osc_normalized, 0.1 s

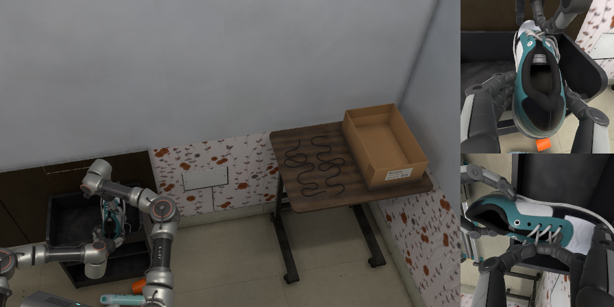R 680 -226 531, -8 -1 -100, 99 6 -8, 0, tips 0 -10 129, 23 93 137, 0 6 132, -23 98 133. L 602 -184 470, 84 -34 -43, -38 -92 -1, 74, tips 0 48 145, 23 -41 147, 0 -43 147, -23 -48 147. Base. Camera -541 -318 2212, 60 -22 -77, -36 -93 -2

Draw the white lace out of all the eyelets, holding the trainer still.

[0.012, -0.025, 0.001, 0.000, 0.000, 0.000, 1.00, 0.000, 0.000, 0.000, 0.000, 0.019, -0.010, 0.000, 0.013, 0.010, 0.000, -0.011, 0.006, 0.000, 0.000, 0.000, 0.000, 0.000, 0.000, 0.06, 0.000, 0.000, 0.000, 0.000, 0.000, 0.000, 0.000, 0.000, 0.000, 0.000, 0.000, 0.000, 0.000, 0.000, 0.000]
